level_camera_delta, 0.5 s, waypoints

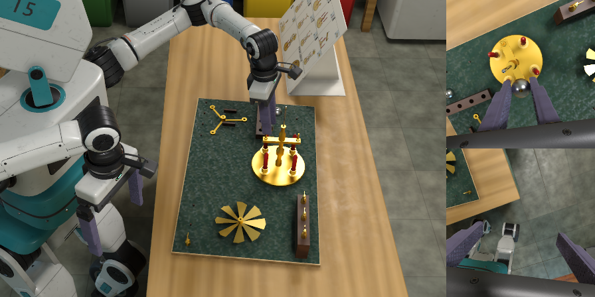R -187 940 696, 0 100 0, -47 0 -88, 128. L 149 1097 1146, 14 99 -5, -33 0 -94, 32. Base. Camera 2137, 2 72 69, 100 -2 0

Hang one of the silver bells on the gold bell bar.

R500500500 L499519499500500500494 B500500500
